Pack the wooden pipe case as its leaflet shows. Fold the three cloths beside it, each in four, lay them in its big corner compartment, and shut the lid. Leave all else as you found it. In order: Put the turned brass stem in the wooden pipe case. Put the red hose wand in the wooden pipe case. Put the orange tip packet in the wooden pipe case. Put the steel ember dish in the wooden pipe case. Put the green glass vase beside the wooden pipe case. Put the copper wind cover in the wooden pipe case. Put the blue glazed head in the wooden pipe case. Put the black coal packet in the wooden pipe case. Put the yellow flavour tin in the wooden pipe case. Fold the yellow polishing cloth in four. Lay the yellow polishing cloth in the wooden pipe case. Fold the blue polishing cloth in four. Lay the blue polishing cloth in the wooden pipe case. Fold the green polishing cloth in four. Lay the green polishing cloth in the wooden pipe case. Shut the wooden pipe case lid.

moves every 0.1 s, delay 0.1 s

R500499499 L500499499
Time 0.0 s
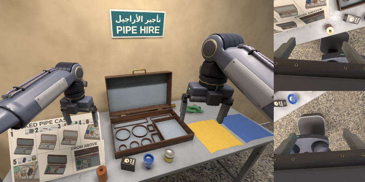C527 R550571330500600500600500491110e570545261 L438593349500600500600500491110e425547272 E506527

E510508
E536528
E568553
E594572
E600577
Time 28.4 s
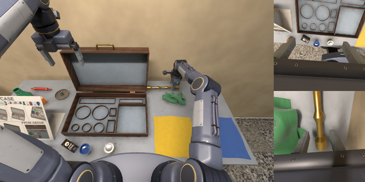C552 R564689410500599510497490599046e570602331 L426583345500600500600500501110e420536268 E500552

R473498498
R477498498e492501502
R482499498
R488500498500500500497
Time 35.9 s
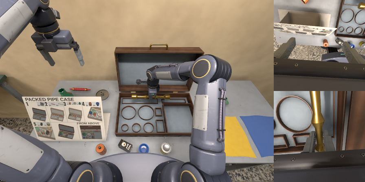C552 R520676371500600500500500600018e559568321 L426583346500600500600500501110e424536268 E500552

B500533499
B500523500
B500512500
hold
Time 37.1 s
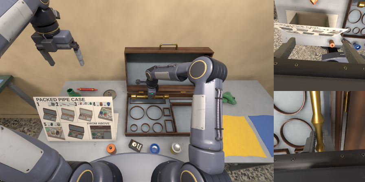C552 R518681375500600500499500600018e554573324 L426583346500600500600500501110e420536268 E500552

R495526509500499500500
R497524504
R499517501
R500512500
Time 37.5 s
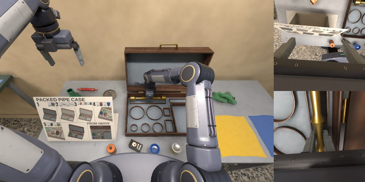C552 R517690377500600500498500600018e551580327 L426583346500600500600500501110e420536268 E500552

hold
R501500500
R500498499
hold
hold
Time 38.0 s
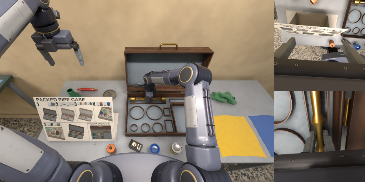C552 R517693378500600500498500600018e551583328 L426583346500600500600500501110e420536268 E500552

R501499499
R501500499
R501501499
R500501499
R500502499
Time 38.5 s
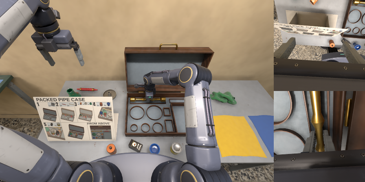C552 R517693377500600500498500600018e551583329 L426583346500600500600500501110e420536268 E500552

R500502499
R501502499
R501502499
R501503499
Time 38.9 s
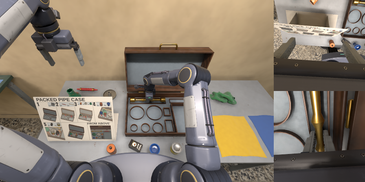C552 R517695377500600500498500600018e550584329 L426583346500600500600500501110e421536268 E500552

R500503499
R500498499
hold
hold
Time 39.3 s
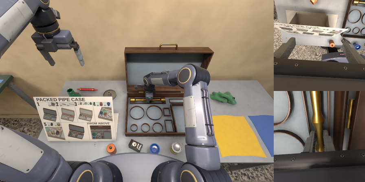C552 R517695378500600500498500600017e550585329 L426583346500600500600500501110e420536268 E500552

hold
hold
R501498499
hold
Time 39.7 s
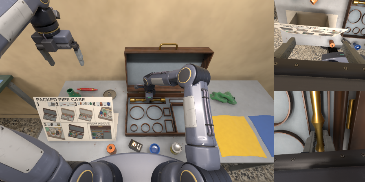C552 R517695377500600500498500600017e550584329 L426583346500600500600500501110e421536268 E500552

R501499499
R501499499
hold
hold
R501500499500500501512
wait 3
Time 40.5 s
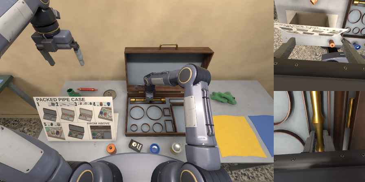C552 R517695378500600500498500600021e551585329 L426583346500600500600500501110e421536268 E500552

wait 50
R501495498
R501489498
R500479498
R500470498500501499500
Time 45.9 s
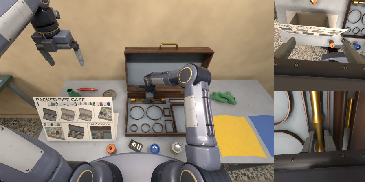C552 R517695377499600500498500600021e551584328 L426583345500600500600500501110e421536267 E500552

R500463501
R500476498
R500488500
R500491500
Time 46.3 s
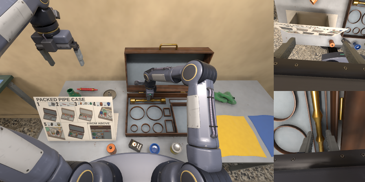C552 R517685377500600500499500600029e552577327 L426582346500600500600500501110e420536268 E500552

hold
hold
hold
hold
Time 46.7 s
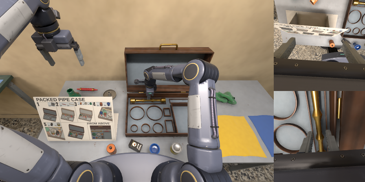C552 R517683377500600500499500600029e552576325 L426583346500600500600500501110e420536268 E500552

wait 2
R502491497500501500500 L500502503500503500500
R504482494500504500500 L498504508501506500493
R507472491500507501500 L497508513501510501500
R510465488500509501504 L496510517501513501488
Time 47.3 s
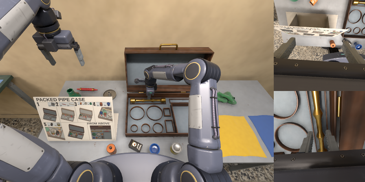C552 R518678376500600500503500600029e554571323 L425584348500600500600500495110e421537271 E500552

R515462484500512500500 L496512521502516501500
R520463480500515500508 L494513524502518501494
R523468478500517500500 L494514524502518501500
R524474478499518500510 L495514524502518501495
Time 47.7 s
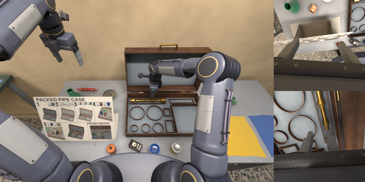C552 R523665370500600500518500598033e558561315 L423589356499600502597501475092e421539277 E500552

R525478477499518500500 L495514525502518501500
R525481477499518500505 L494514525502518501494
R526483478500518500500 L494515524502518501500
R526483478500517500505 L494515524503518501495
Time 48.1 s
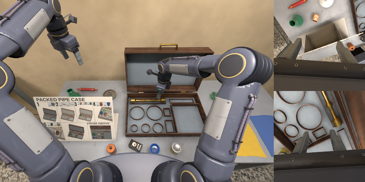C552 R533655361499600500543500590048e564551305 L421595367499600504587503451081e420543286 E500552

R526484478500517500500 L495515524503518501500
R526484477499518500506 L494517524502519501495
R525485478499518500500 L494520523502518501500
R526484477499518500505 L495523522502518501495
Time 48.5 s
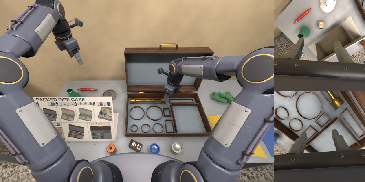C552 R544649353499600500564500577059e569544294 L418602377499600507571506430071e419549294 E500552

R526484477500517499500 L495526521502518502500
R526483477500518499505 L494530520502518502495
R525484478500518500500 L494535518502518502500
R526484478500518500506 L494540515502518501497
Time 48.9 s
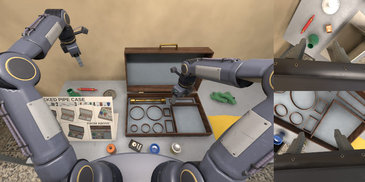C552 R556642343500600500583500555069e573538278 L415614388499599510548509413061e417557304 E500552

R526484477500517500500 L495546512502517502500
R525484478499517500505 L495549510502516502496
R526484477499518500500 L496551509501516502500
R526485478500518500504 L496551509501515502500
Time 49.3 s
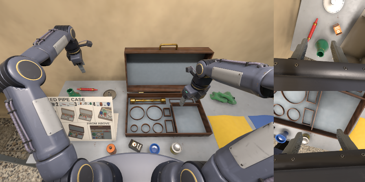C552 R565636335500600500593500536080e575536269 L413631392500599512528512405054e415562308 E500552

R523486479500516500500 L496547508501514502500
R520487482500514500503 L496540506502512502496
R517489485499511500500 L497533505501510501500
R514491487500509500500 L498527504501508501500
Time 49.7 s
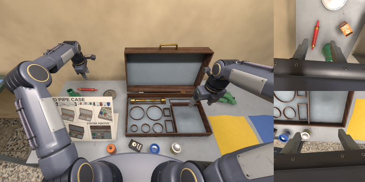C552 R576630327499600500599501511087e577535256 L411653396500599513506513401050e412573314 E500552

R511493490500507499500 L498520504501506501500
R508495493500505499500 L498514502501505501500
R504498496500503500500 L499507500
R501499498
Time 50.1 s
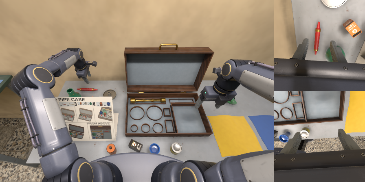C552 R580627324500600500600500502087e577535253 L410660398500599514498514401050e411576316 E500552

hold
hold
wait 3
L500498499
hold
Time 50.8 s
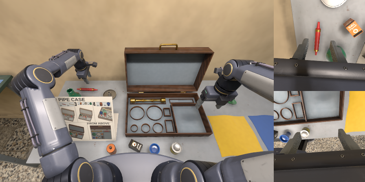C552 R580627323500600500600500501087e577535252 L410661398500599514497514401050e411576315 E500552

hold
hold
B500501500
B501510500
B503524500
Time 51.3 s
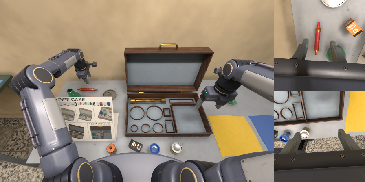C552 R580627323500600500600500501087e577535252 L410661398499599514497514401050e411576315 E500552

B505535500
B505536501
B503526501
hold
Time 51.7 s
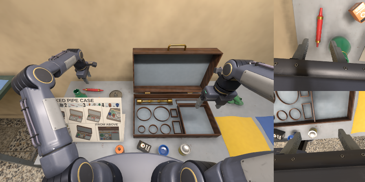C552 R580627323500600500600500502087e580535252 L411661398500599514498514401050e414577315 E500552

hold
hold
L500499499500500500500
hold
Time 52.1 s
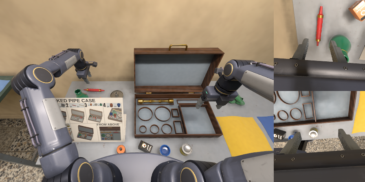C552 R580627323500600500600500501087e576535252 L410660398499599514497514401050e410576315 E500552

hold
hold
hold
L500507500500500500497
L499516502499500500496
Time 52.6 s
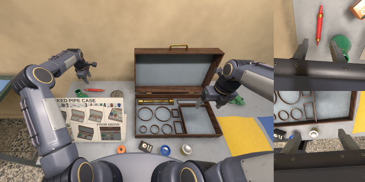C552 R580627323500600500600500501087e577535252 L410661398500599514497514401050e411576315 E500552

L498528504
L498536506499501500500
L498543507499501500496
L498545507498501500495
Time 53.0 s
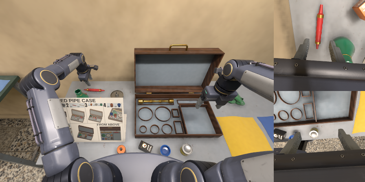C552 R580627323500600500600500501087e577535252 L410671400500599512497512401046e411584319 E500552

L499543506
L500539504
L500531503
L500526502
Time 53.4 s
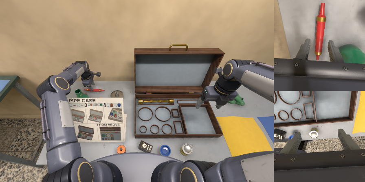C552 R580627323500600500600500501087e577535252 L409689402500599510496510401041e413598325 E500552

L500519502
L500513500
L500506499
L499501499
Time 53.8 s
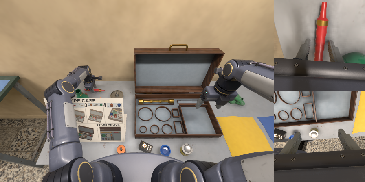C552 R580627323500600500600500501087e577535252 L409698403500599510496510401041e414606326 E500552

hold
L500499499
L501499499500500500493
hold
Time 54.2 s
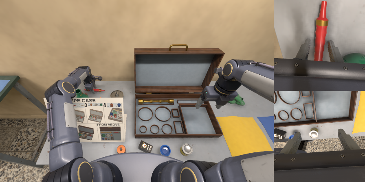C552 R580627323500600500600500501087e577535252 L409698404500599510496510401041e414606326 E500552

L500499499
hold
hold
L500499499500500500493
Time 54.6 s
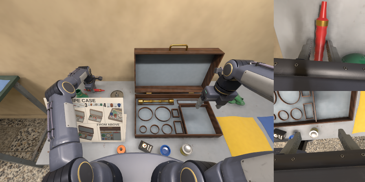C552 R580627323500600500600500501087e577535252 L409698404500599510496510401034e415606326 E500552

hold
L500499499500500500493
hold
L500499499500500500493
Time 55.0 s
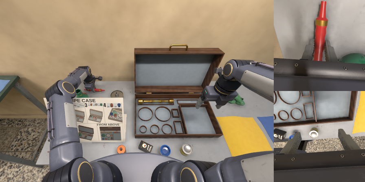C552 R580627323500600500600500501087e577535252 L409698404500599510496510401023e415607326 E500552

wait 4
L501491498
L501481497
L501469496
L502462494
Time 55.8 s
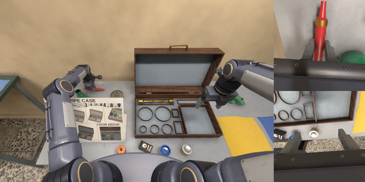C552 R580627323500600500600500501087e577535252 L409694403500599510496510401023e414603326 E500552

L505455492
L509452489500499500500
L518455484
L526463479499499500500
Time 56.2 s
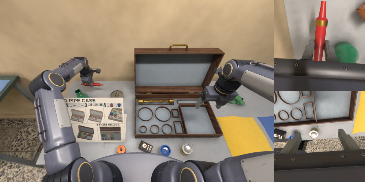C552 R580627323500600500600500501087e577535252 L412675400500599511497511401023e413588322 E500552

L535472475498499500500
L539479472498499500500
L543485471498499500500
L542486472498499499500
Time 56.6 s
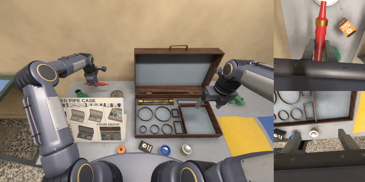C552 R580627323500600500600500501087e577535252 L426665390499600509498509400023e416572316 E500552

L543487472498498499500
L544487472
L545490475498499500500
L545493478
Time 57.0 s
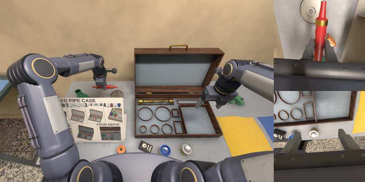C552 R580627324500600500600500501087e577535253 L445660379500600507500507400023e422562311 E500552

L548496481498499500500
L549499484498500500500
L551502487497500500500
L551504489
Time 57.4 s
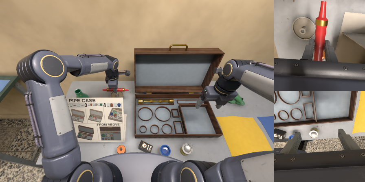C552 R580627324500600500600500501087e577535253 L464659372499600504501504400023e431559311 E500552

L550505491498500499500
L550507492498500499500
L550510495e529515513
L549513498
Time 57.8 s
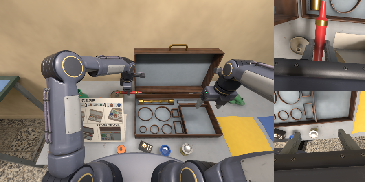C552 R580627324500600500600500501087e577535253 L488662369500600501501501400023e446563316 E500552

L549515501
L547516503500500500500
L548519504
L547520504
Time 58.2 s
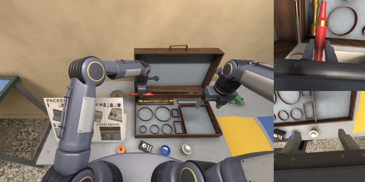C552 R580627324500600500600500501087e577535253 L506668370499600500501500400023e457569320 E500552

L541517504
L536514504
L530512503
L525510502
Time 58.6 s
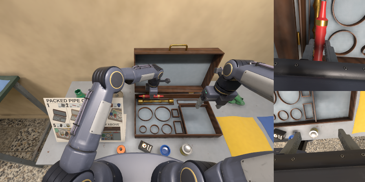C552 R580627323500600500600500501087e576535252 L523676372499600500501500400023e471581323 E500552

L517507502
L512505501
L506502500
hold
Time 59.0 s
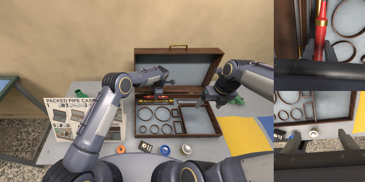C552 R580627323500600500600500501087e576535252 L530679373500600500501500400023e478588323 E500552

hold
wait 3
L498499499
hold
hold
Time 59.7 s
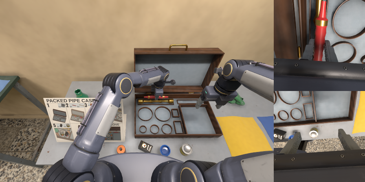C552 R580627323500600500600500501087e576535252 L530679373500600500501500400023e478588323 E500552

hold
B500499500
B500493500
B500482500
B500469501
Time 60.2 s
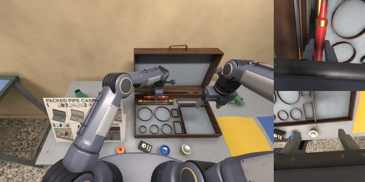C552 R580627323500600500600500501087e577535252 L530679373500600500501500400023e479588323 E500552

B500456501
B500446500
B500438500
B500435501
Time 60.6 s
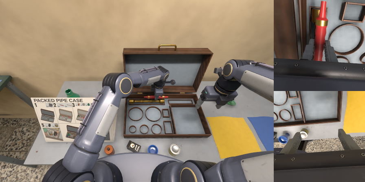C552 R580627323500600500600500501087e574535252 L530679373500600500501500400023e476588323 E500552

L499499500 B500432501
B500435500
B500440500
B500445501
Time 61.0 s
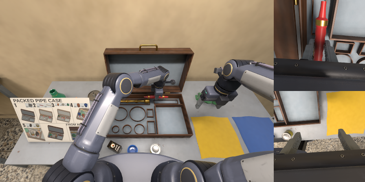C552 R580627323499600500600501501087e573535252 L530679374499600500501500400023e475589323 E500552

B500454501
B500467500
B500479500
hold
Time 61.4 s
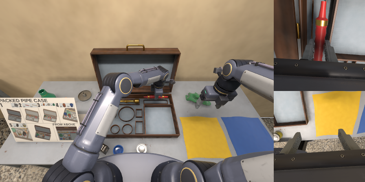C552 R579627324499600500600501501087e574535252 L529679374499600500501500400023e476588323 E500552

hold
hold
hold
hold
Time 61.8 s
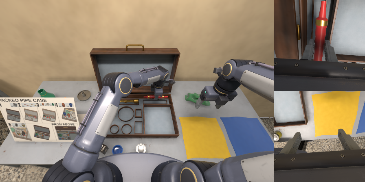C552 R580627323500600500600500501087e577535252 L530679374500600500501500400023e478588323 E500552

hold
hold
hold
L499505500
L499512502
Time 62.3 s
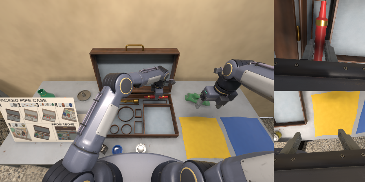C552 R580627323500600500600500501087e576535252 L530679374500600500501500400023e478589323 E500552

L499521503
L499525504
L499524503
L499521502
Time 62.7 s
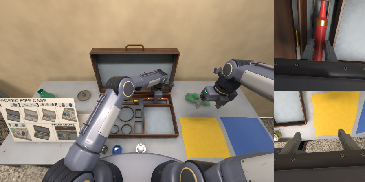C552 R580627323500600500600500501087e576535252 L530689375500600500501500400023e480597325 E500552

L499515500
L499510499
L499504500
hold
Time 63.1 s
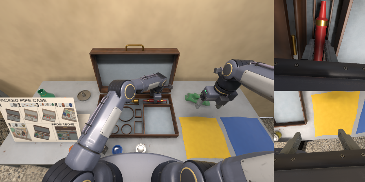C552 R580627323500600500600500501087e576535252 L530694376500600500501500400023e481600325 E500552

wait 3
L499500498
hold
L499501499
L500502499
